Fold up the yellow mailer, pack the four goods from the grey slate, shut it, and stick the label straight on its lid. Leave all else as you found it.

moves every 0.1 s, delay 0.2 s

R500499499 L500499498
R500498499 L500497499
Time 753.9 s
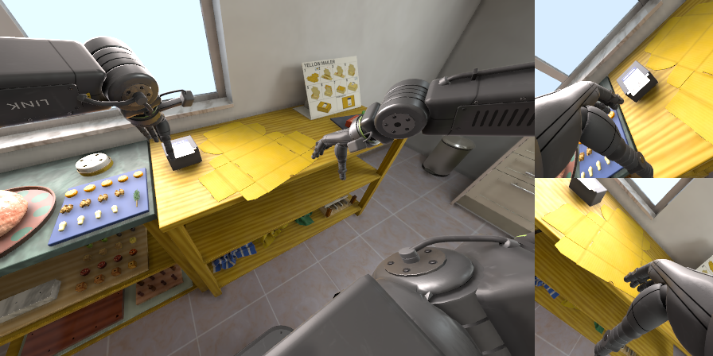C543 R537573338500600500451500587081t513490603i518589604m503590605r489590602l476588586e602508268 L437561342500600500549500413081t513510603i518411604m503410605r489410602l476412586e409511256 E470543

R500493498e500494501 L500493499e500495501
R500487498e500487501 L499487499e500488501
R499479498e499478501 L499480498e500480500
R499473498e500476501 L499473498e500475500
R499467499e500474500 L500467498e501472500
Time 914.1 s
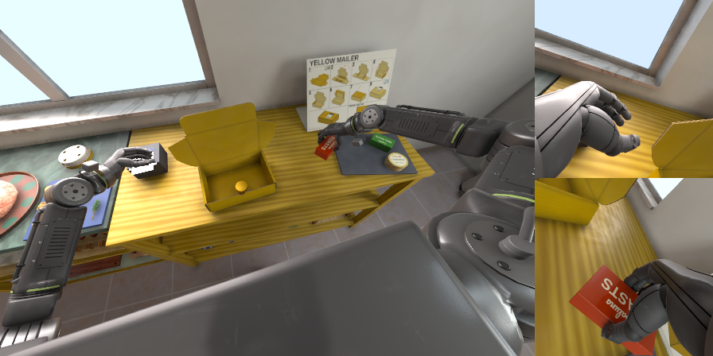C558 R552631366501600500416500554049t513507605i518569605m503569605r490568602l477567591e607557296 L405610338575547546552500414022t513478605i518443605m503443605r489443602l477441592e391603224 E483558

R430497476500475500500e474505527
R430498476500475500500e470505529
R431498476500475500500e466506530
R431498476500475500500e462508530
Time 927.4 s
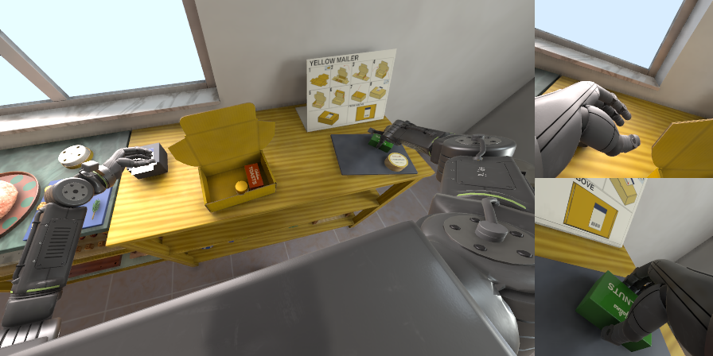C558 R628649390510598515558482579054t513505605i518573606m503572605r489573602l478571593e600571301 L405610337575547546552500414022t513478605i518443605m503443605r489443602l477441592e391603223 E483558

Ri500496500m500501500r501500500
Ri500499500r500501500
Rt500506500i500499500m500498500r500499500
Rt500511500i500497500m500497500r500499500
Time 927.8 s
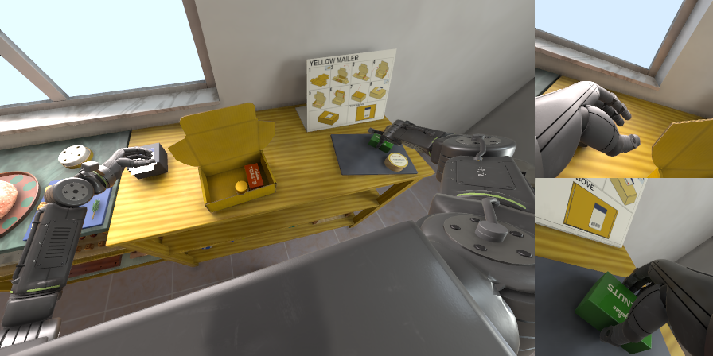C558 R628649390510598515558482579055t513503604i518570606m503572605r490570602l476575592e600571301 L405610337575547546552500414022t513478605i518443605m503443605r489443602l477441592e391603223 E483558

Rt500514500i500494500m500496500
Rr500498500
Rt500513499i500492499m500496499
Rt500512499
Rm500496499
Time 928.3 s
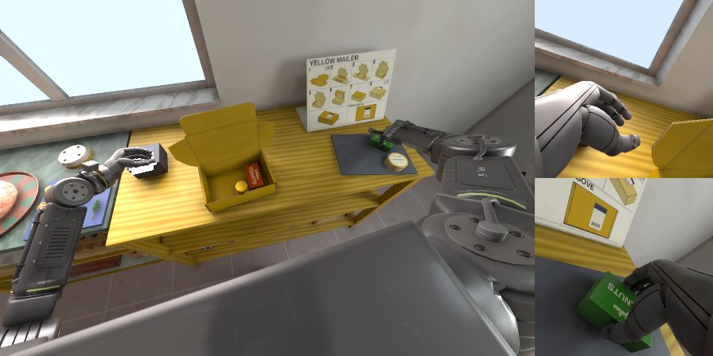C558 R628649390510598515558482579051t513506605i518570606m503570605r489571602l476575592e600571301 L405610337575547546552500414022t513478605i518443605m503443605r489443602l477441592e391603223 E483558

hold
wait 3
R499493498
R499481498
R497467498500499500500
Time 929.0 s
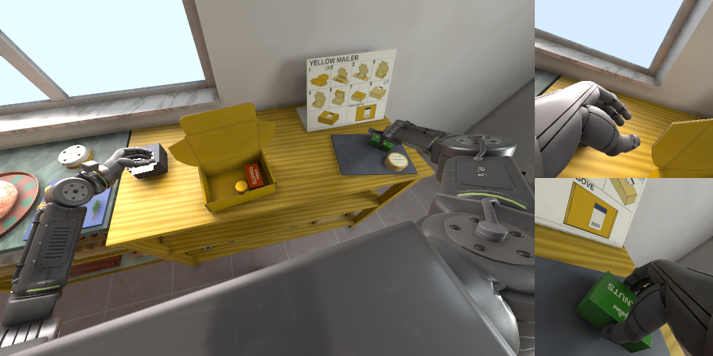C558 R628649390510598514558482579051t513506604i518569605m503570605r489570602l476575592e600570301 L405610337575547546552500414022t513478605i518443605m503443605r489443602l477441592e391603223 E483558

R493454497500497500500
R481454492500494500500
R465464487500489500500
R449478482500484500500
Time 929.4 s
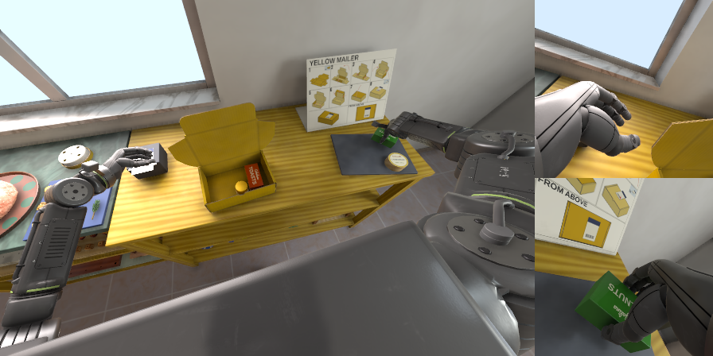C558 R626638389510598515557482580051t513506604i518569605m503570605r489570602l476575592e604565298 L405610337575547546552500414022t513478605i518443605m503443605r489443602l477441592e391603223 E483558

R439489479499481500500
R434495478499479500500
R432498477499479501500
R432499476500479501500
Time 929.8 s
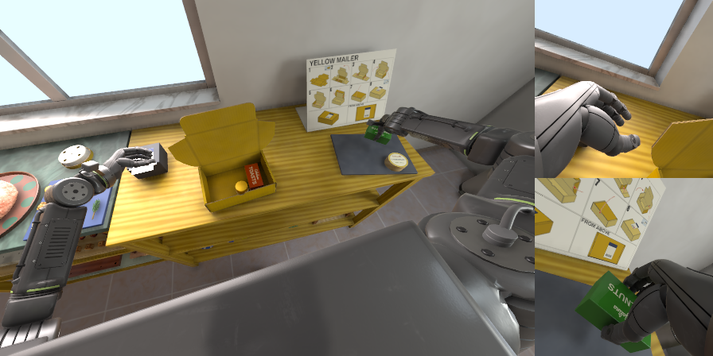C558 R610631384508598516542482589051t513506604i518569605m503570605r489570602l476575592e611559291 L405610338575547546552500414022t513478605i518443605m503443605r489443602l477441592e391603224 E483558

R432498476500479501500
R432498476500480501500
R431498477500482501500e497501505
R431499477499485501500e493503511
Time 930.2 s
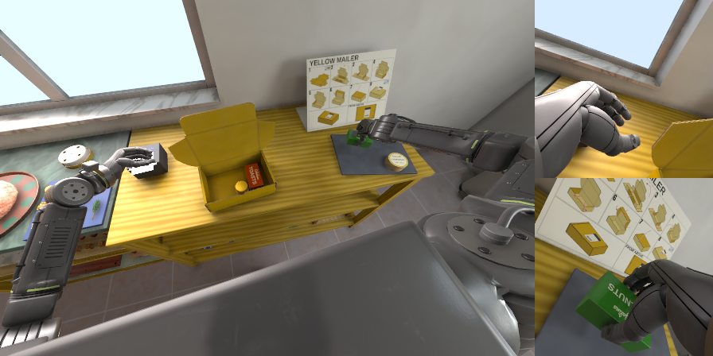C558 R588630377504598518520482596051t513506604i518569605m503570605r489570602l476575592e613558287 L405610338575547546552500414022t513478605i518443605m503443605r489443602l477441592e391603224 E483558

R431499477499489500500
R432499477499492500500
R433498477
R433498477
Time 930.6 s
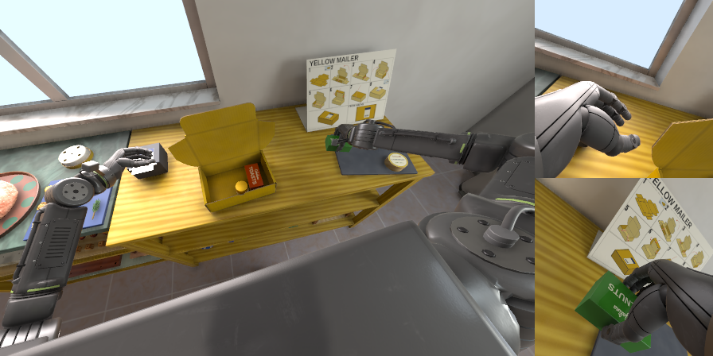C558 R565630370501598517504483598051t513506604i518569605m503570605r489570602l476575592e612558289 L405610338575547546552500414022t513478605i518443605m503443605r489443602l477441592e391603224 E483558

R433498477500499501500
R432498477e470518530
R432498477e465518532
R432498478e459519533
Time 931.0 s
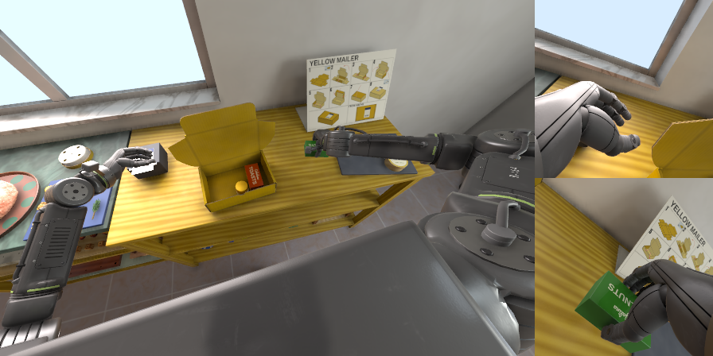C558 R543630363501598517501483598051t513506604i518569605m503570605r489570602l476575592e606563297 L405610338575547546552500414022t513478605i518443605m503443605r489443602l477441592e391603224 E483558

R433498479e455521531
R433498480500499500500e449511534
R435499481e438482544
R437499482e426455549
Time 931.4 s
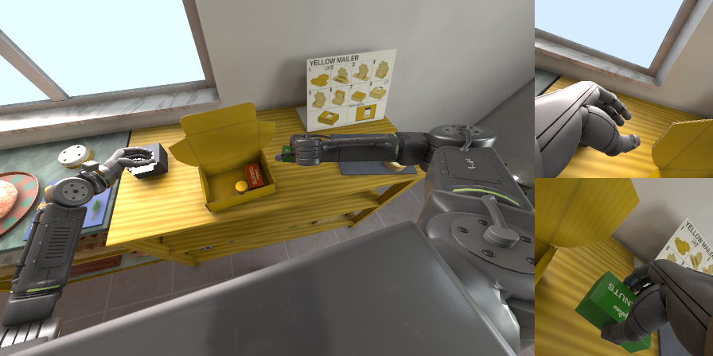C558 R520629356500598517501483598051t513506604i518569605m503570605r489570602l476575592e594570307 L405610337575547546552500415022t513478605i518443605m503443605r489443602l477441592e392603223 E483558

R438498485e417446544
R438498486e412450532
R435498486e411464519
R434498485e415478508
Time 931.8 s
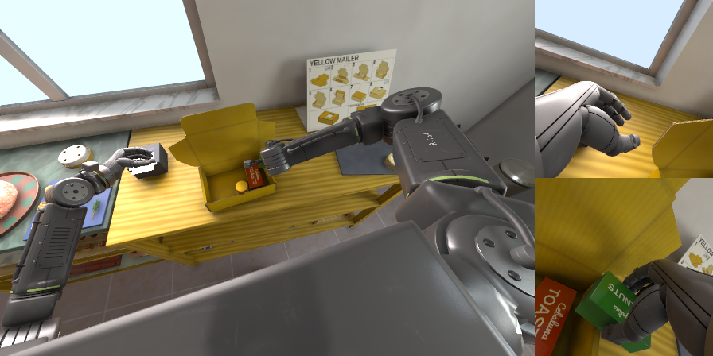C558 R495630350500598517501483598051t513506604i518569605m503570605r489570602l476575592e564557325 L405611337575547546552500415022t513478605i518443605m503443605r489443602l477441592e392603223 E483558

R433498485e423487500
R436498485e431496494
R446499487e445498492
R460499490e460501492 Le499500501
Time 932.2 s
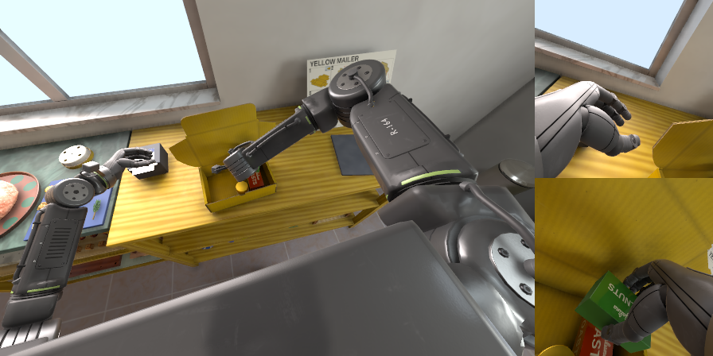C558 R476630347501598517501483598051t513506604i518569605m503570605r489570602l476575592e543552327 L405611337575547546552500415022t513478605i518443605m503443605r489443602l477441592e392603223 E483558

R478499494
hold
hold
hold
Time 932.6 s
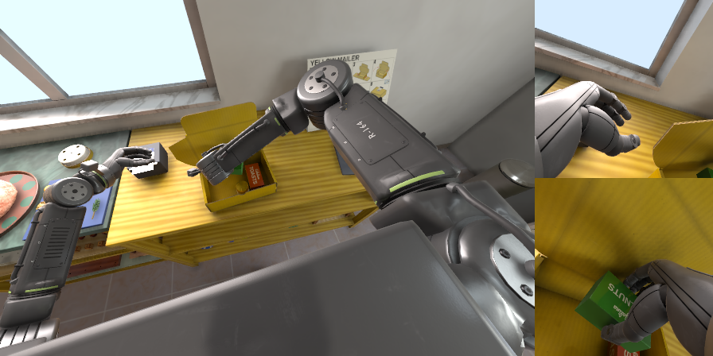C558 R463629344501599517501483599051t513506604i518569605m503570605r489570602l476575592e527551324 L405610337575547546552500414022t513478605i518443605m503443605r489443602l477441592e392603223 E483558

hold
R501499499i499494500m500497500r501497499
hold
R502499499
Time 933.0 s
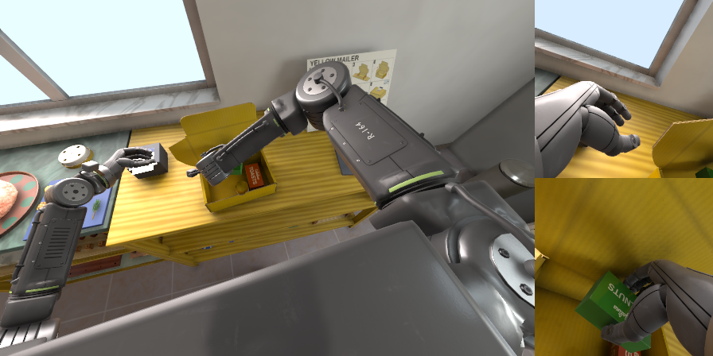C558 R463629344500599517501483598051t513506604i518569605m503570605r489570602l476575592e527551324 L405610337575547546552500414022t513478605i518443605m503443605r489443602l477441592e392603223 E483558

R503499500
hold
hold
R502499499
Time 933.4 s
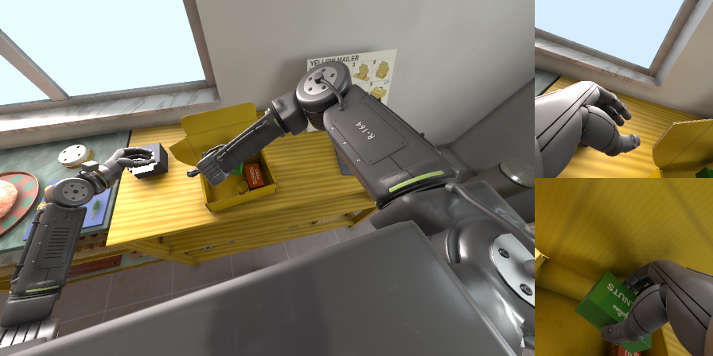C558 R463629344500598517501483598051t513506604i517569605m503570605r490569602l476575592e527551324 L405610337575547546552500414022t513478605i518443605m503443605r489443602l477441592e392603223 E483558

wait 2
R501507500500499500500
R501517500500498500500
R501529500500497500500
R501538500e492525495
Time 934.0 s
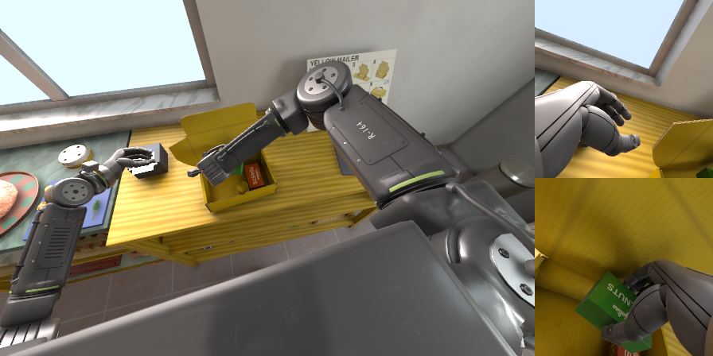C558 R463630344500599517500483599051t513506604i517570605m503570605r490570602l476575592e527553324 L405610337575547546552500414022t513478605i518443605m503443605r489443602l477441592e392603223 E483558

R501541500e491527494
R501540499e491527493
R501533499e495523494
R502524499e496517495
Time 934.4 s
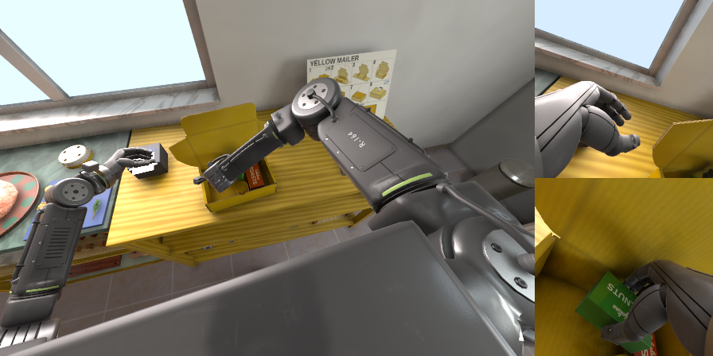C558 R463641344500599517498483599051t513506604i517570605m503570605r490569602l476575592e525559323 L405611337575547546552500414022t513478605i518443605m503443605r489443602l477441592e392603223 E483558

R502513499t499513500r500498500
hold
hold
R501501499500499500500
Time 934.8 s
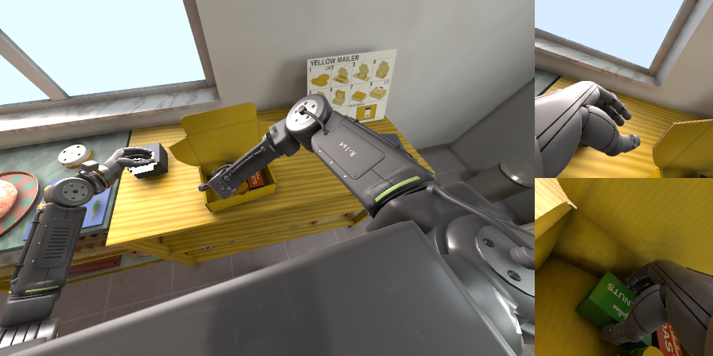C558 R463651344500598517498483598051t513506605i517570605m503570605r490570602l476575592e523565322 L405610337575547546552500414022t513478605i518443605m503443605r489443602l477441592e392603223 E483558

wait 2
Rt499506500i500496500m500498500r500499500
Rt500501500i501500500m501500500r501500500
Rt500499500i500501500m500501500r500501500l500501500
Rt500498500i500502500m500502500r500502500l500502499
Rt500498500i500502500m500502500r500503500l500503499
Rt500497500i500503500m500503500r500503500l500504499
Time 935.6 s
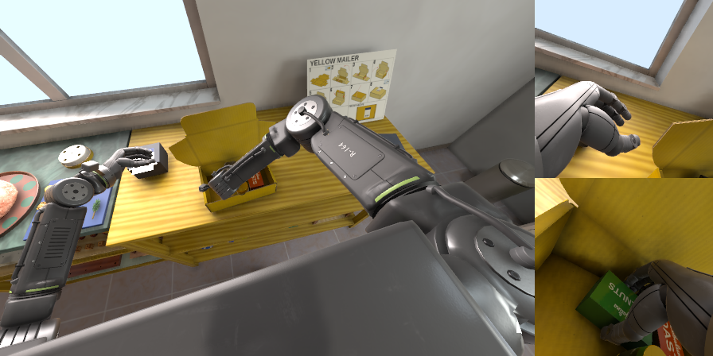C558 R463651344500598517497483598054t513505605i517572605m503571605r490571602l477575592e523565322 L405610337575547546552500414022t513478605i518443605m503443605r489443602l477441592e392603223 E483558

Rt500496500i500505500m500506500r500506500
Rt499497500m500505500
Rt499499500
hold
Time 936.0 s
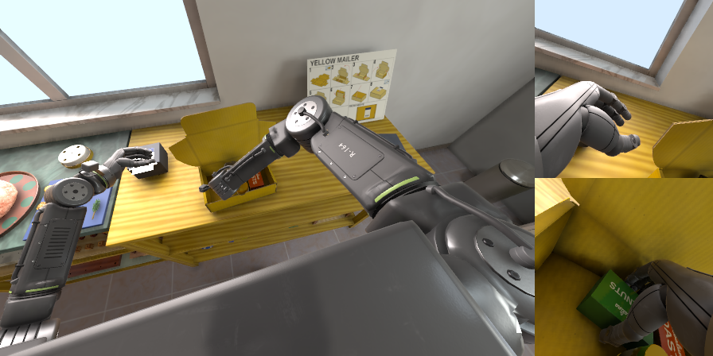C558 R463651344500599517497483598061t513502605i517576606m503576605r490576602l477578591e523565321 L405610337575547546552500414022t513478605i518443605m503443605r489443602l477441592e392603223 E483558

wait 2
R501495500
R501486499
R501473499
R501460498e507473507
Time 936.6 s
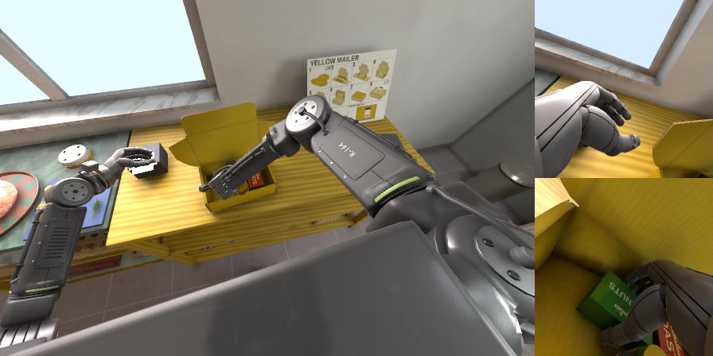C558 R463650344500598517497483598064t513501605i517577605m503578605r490578602l477578591e524564322 L405610337575547546552500414022t513478605i518443605m503443605r489443602l477441592e392603223 E483558

R501456499e508471507
R501460499e506474505
R501472499e504481503
R501484499
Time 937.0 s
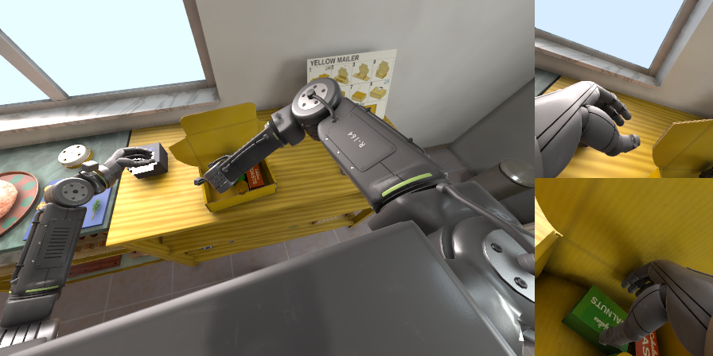C558 R463638344500598517497483598064t513501605i517577605m503578605r490578602l477578591e526558324 L405610337575547546552500414022t513478605i518443605m503443605r489443602l477441592e392603223 E483558

hold
hold
hold
hold
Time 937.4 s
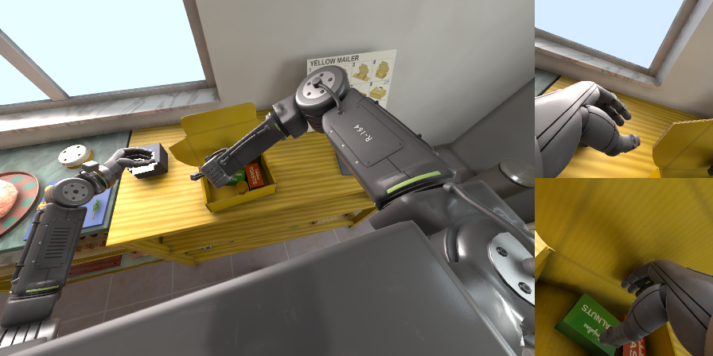C558 R463633344500598517497483598064t513501605i517577605m503578605r490578602l477578591e527553324 L405611337575547546552500414022t513478605i518443605m503443605r489443602l477441592e392603223 E483558

R510498492t500493500i500507500m500506500r500507500l500506497
R521497487t500488499i500512499m500512500r500512500l500509496
R537496489498500500500t500484495i500516495m500517497r500516497l499515492e525489506
R550496497496500500500t500488495i500512495m500513496r500512496l499512493e533476507 Le501499501
R561496506494500500500l500508495e544472506
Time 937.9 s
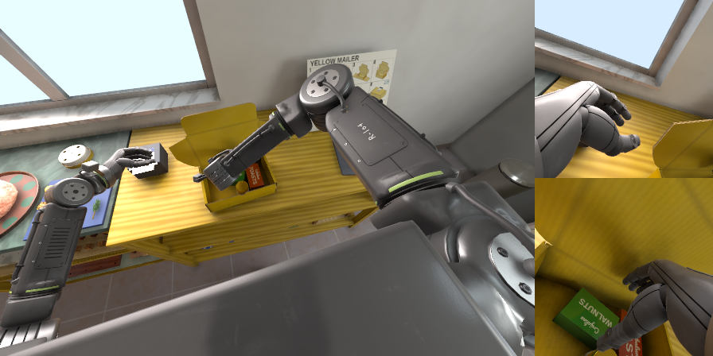C558 R467632341500598517497483598080t513493604i517586605m503586605r490587602l477583589e529552325 L405611337575547546552500414022t513478605i518443605m503443605r489443602l477441592e392603223 E483558

R566496511493500500500
R569496513493500499500l500502498
R570496514493499499500
R571497513493499499500e580500488
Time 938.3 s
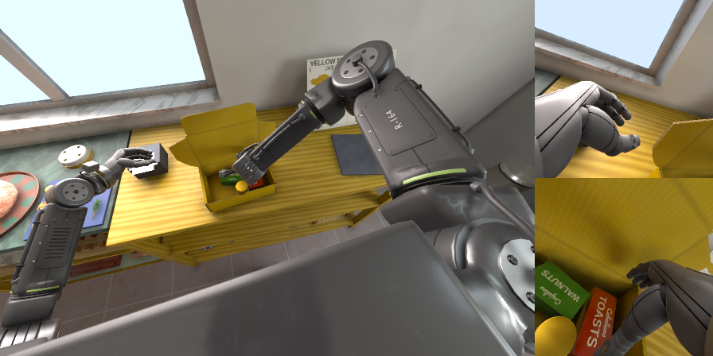C558 R486631343499599511497489599081t513484600i517596601m503596602r489596598l477593582e543545327 L405611337575547546552500414022t513478605i518443605m503443605r489443602l477441592e392603223 E483558

R570497513494499500500e585509480
R570497512495500500500e588520470 Le500500503
R570498511496500500500e584523462
R571498510e578523454 Le500503502
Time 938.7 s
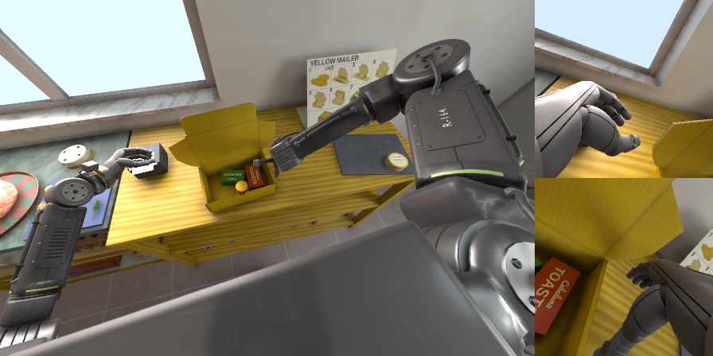C558 R509630347500600504495496600081t513483600i517596601m503596602r489596598l477592583e569543324 L405610337575547546552500414022t513478605i518443605m503443605r489443602l477441592e392603223 E483558

R572499508498500499500e569517450
R572499508e558508450
R571499507500499499500e548505450
R570499507e543504448
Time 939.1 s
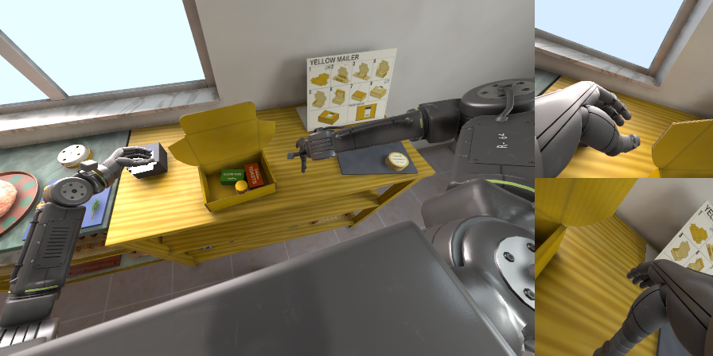C558 R532629351500600500495500600081t512483600i517596601m503596602r490596598l477591583e596550309 L405610337575547546552500414022t513478605i518443605m503443605r489443602l477441592e391603223 E483558

R570499506e537503449
R571499506
R571499506500500500500
R570499506
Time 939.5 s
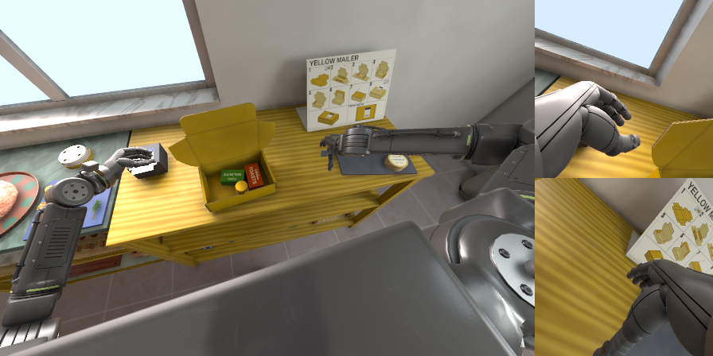C558 R555630353500600500494500600081t512483600i517596601m503596602r490596598l477591583e611552292 L405610338575547546552500414022t513478605i518443605m503443605r489443602l477441592e391603224 E483558

R570499506
R570499507
R570499507501499500500
R570499507
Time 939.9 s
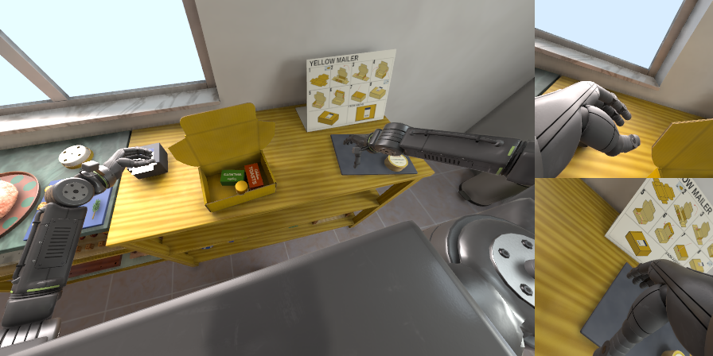C558 R579630355500600500494500600081t512483600i517596601m503596602r490596598l477591583e618552278 L405610338575547546552500414022t513478605i518443605m503443605r489443602l477441592e391603224 E483558

R570499506
R570499506e501501492
R570499506e500503498
R569499506500499499500
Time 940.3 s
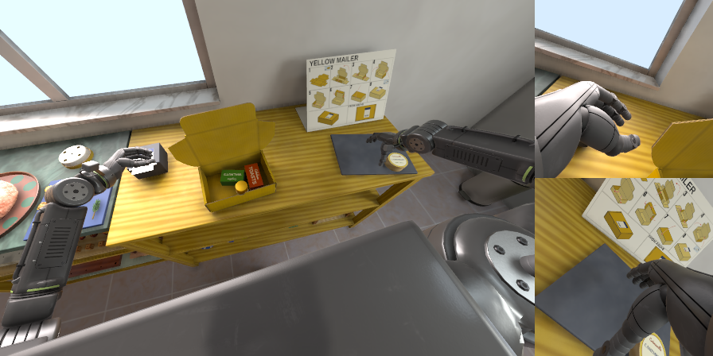C558 R605630358499600500493500600081t512483600i517596601m503596602r490596598l477591583e621551270 L405610338575547546552500414022t513478605i518443605m503443605r489443602l477441592e391603224 E483558

R566500506
R555507505
R542515504
R524522503
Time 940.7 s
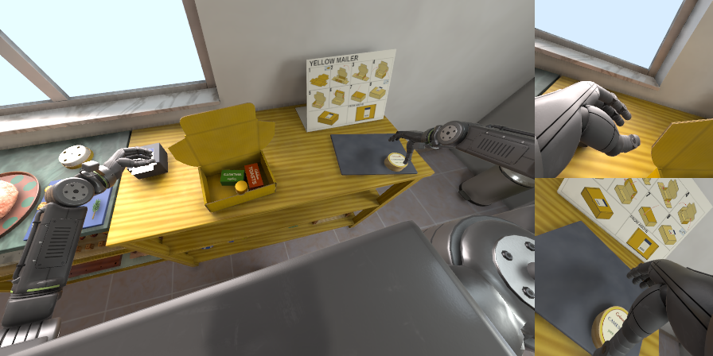C558 R625630360500600499492501600081t512483600i517596601m503596602r490596598l477591583e620552271 L405610338575547546552500414022t513478605i518443605m503443605r489443602l477441592e391603224 E483558

R512525501
R503519500
R500510499
hold
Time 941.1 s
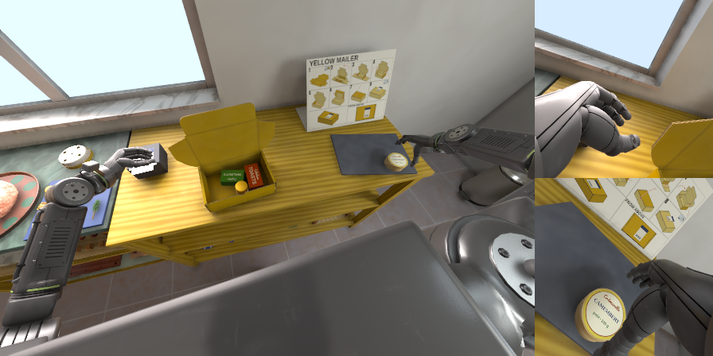C558 R634637361500600500492500600081t512483600i517596601m503596602r490596598l477591583e618553278 L405610338575547546552500415022t513478605i518443605m503443605r489443602l477441592e391603224 E483558

hold
hold
hold
hold
hold
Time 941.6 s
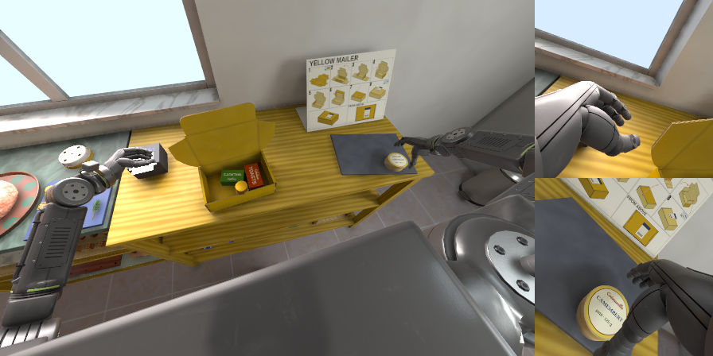C558 R634639361500600500492500600081t512483600i517596601m503596602r490596598l477591583e617553280 L405610338575547546552500414022t513478605i518443605m503443605r489443602l477441592e391603224 E483558

R498499498
R497499498
hold
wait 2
R500509500
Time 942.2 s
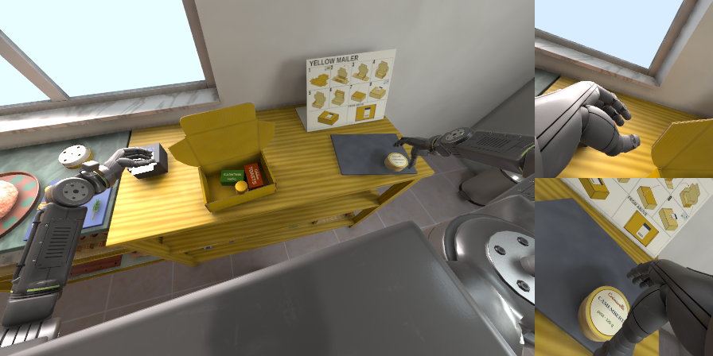C558 R634639361500600500492500600081t512483600i517596601m503596602r490596598l477591583e617553280 L405610338575547546552500414022t513478605i518443605m503443605r489443602l477441592e391603224 E483558

R501519500e492510514
R500527501e490516517
R500528501e491522512
R499520499
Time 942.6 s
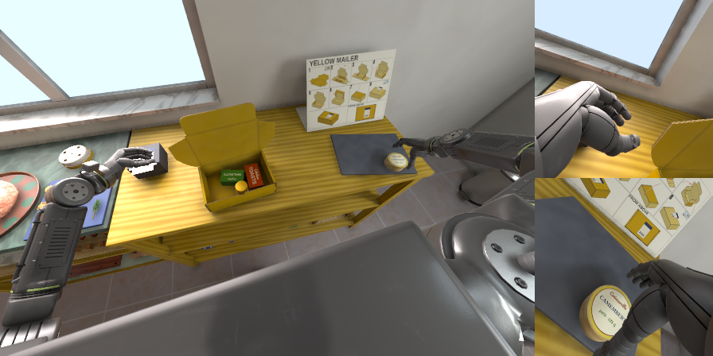C558 R634643361500600500492500600081t512483600i517596601m503596602r490596598l477591583e615555284 L405610338575547546552500414022t513478605i518443605m503443605r489443602l477441592e391603224 E483558

R500511497
hold
hold
hold
